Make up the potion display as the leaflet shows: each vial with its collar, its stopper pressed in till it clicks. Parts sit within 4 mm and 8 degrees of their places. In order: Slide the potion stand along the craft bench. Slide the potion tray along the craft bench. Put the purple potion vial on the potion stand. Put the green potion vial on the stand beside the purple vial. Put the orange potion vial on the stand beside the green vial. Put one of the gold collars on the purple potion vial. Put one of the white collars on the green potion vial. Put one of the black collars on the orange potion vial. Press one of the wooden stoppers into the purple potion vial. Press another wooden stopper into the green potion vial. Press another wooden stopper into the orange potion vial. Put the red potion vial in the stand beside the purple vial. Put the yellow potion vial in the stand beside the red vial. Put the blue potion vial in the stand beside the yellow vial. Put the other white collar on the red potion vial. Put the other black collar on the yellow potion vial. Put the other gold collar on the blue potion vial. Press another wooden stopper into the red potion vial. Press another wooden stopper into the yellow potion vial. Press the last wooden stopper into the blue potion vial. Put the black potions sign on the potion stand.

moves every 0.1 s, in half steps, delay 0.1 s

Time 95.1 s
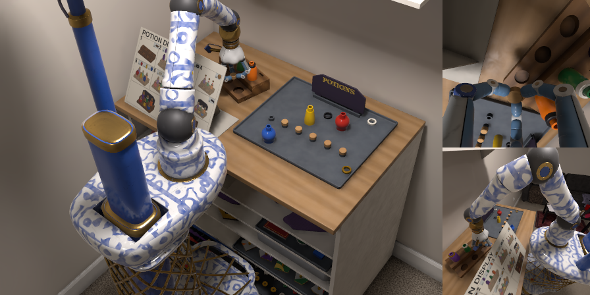C545 R495830667501600502576498565020t500481632i514508631m485509632e466716608

R491470599503512500500
R500470600504512501500
R504470601504510501500
R507470601503510500500
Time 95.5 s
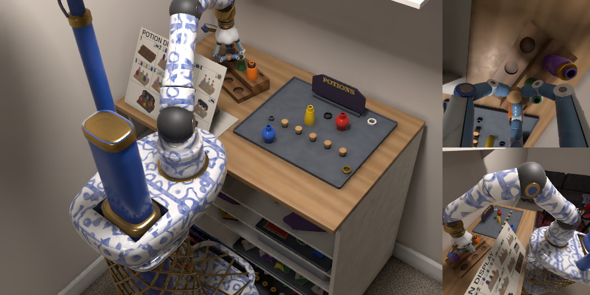C545 R492823689501600503581498559020t500481632i514509632m485509632e465726617

R506478588503508500500
R505492565503506500500
R505500538504504501500
hold
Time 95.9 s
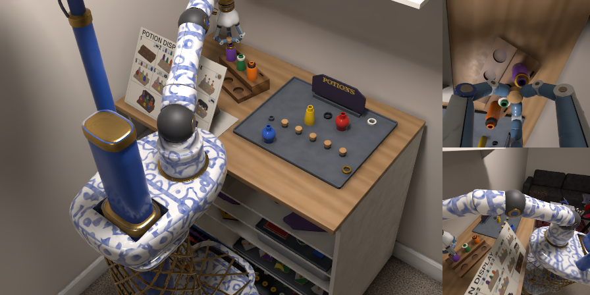C545 R493819707501600503584497554020t500481632i514509632m485509632e469745627

Rt500511493i485492489m515491489
Rt500509495i488494492m512493492
hold
R502502501
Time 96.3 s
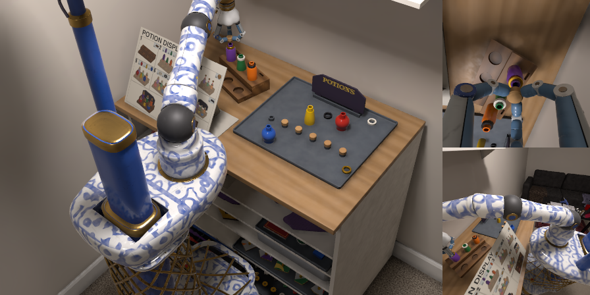C545 R494819709501600505585497553020t500481632i514509632m485509632e470748628

R502506501
R502510501
R503510500
R501510498
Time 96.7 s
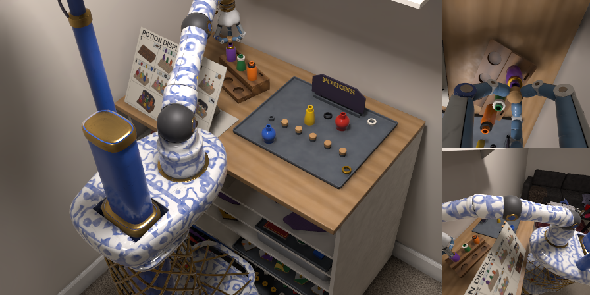C545 R494820709501600505585497553020t500481632i514509632m485509632e470749628

R500510500
R499510502
R500510500
R501510498
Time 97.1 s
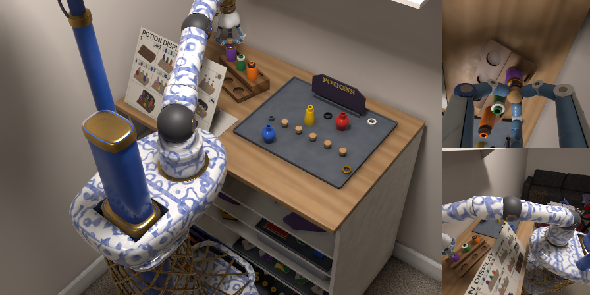C545 R494823709501600505585497553020t500481632i514509632m485509632e470750628

R500510500
R500512500
R500510500
R501514498t500510494i486493490m514493491
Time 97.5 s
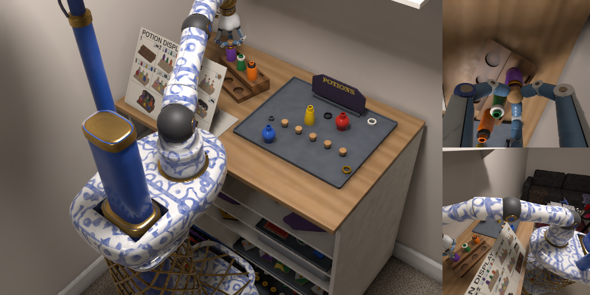C545 R494825709501600505585497553020t500481632i514509632m485509631e470750629

R500518500t500512492i484492488m516492489
R500520500t500513492i483491487m517490488
R500524500
R503524500t500511495
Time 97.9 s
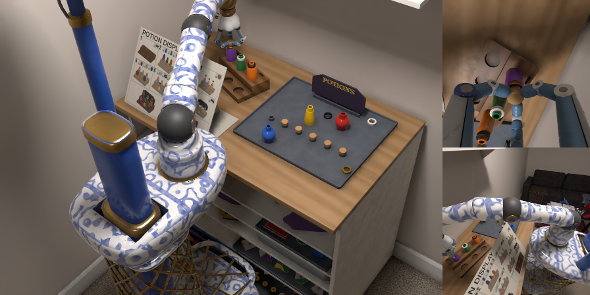C545 R494825709501600505585496553018t500482629i513509630m486510630e470750629

R503528500i485490489m515489489
R503528500
R500526500497500500500
R502526501
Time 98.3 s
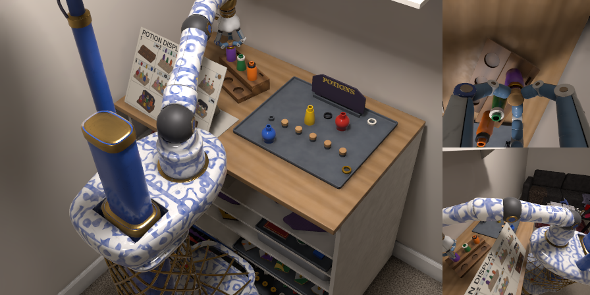C545 R494826709501600506585496553018t500482628i514509629m487510628e470751629

hold
hold
R501512498t500506498i492495496m508494496
R501500498t500501500i499500500m501500500
